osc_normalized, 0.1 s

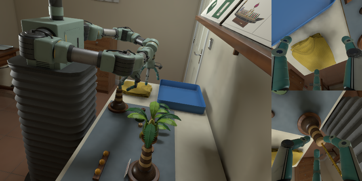R 361 117 167, -44 0 -90, -90 -1 44, 43, tips 0 -29 147, 26 15 147, -26 15 146. L 480 363 139, 0 0 -100, 0 -100 0, 142, tips 0 82 147, 71 -41 147, -71 -41 147. Base. Camera 571 -909 648, -12 89 -43, 98 18 10

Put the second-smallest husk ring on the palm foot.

[0.104, 0.008, -0.032, 0.001, -0.053, 0.000, 0.43, 0.000, 0.006, -0.003, -0.010, -0.007, -0.006, 0.000, 0.000, 0.000, 0.000, 0.000, 0.000, 0.000, 0.000, 0.000, -1.00, 0.000, 0.000, 0.000, 0.000, 0.000, 0.000, 0.000, 0.000, 0.000, 0.000, 0.000, 0.000]
